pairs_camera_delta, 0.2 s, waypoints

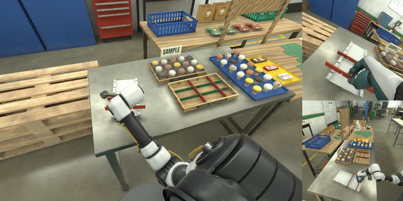R -131 30 740, -19 66 72, -11 -75 65, 0, tips 15 38 125, 24 53 126, 7 52 126, -10 41 61, -21 40 56. Base. Head -43 46. Camera 1471, 2 -68 -73

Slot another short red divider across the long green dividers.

position x=-1 y=-6 z=-6 rotation rx=+0.1 ry=+0.0 rz=+0.0 thumb thumb_x=+1 thumb_y=+5 thumb_z=-1 index index_x=+0 index_y=-1 index_z=-1 middle middle_x=+0 middle_y=-2 middle_z=-1 ring ring_x=-1 ring_y=+1 ring_z=+0 little little_x=+0 little_y=+0 little_z=+1 | base forward=+0 left=+0 turn_left=+0.0 | head pan=+0.1 tilt=+0.0
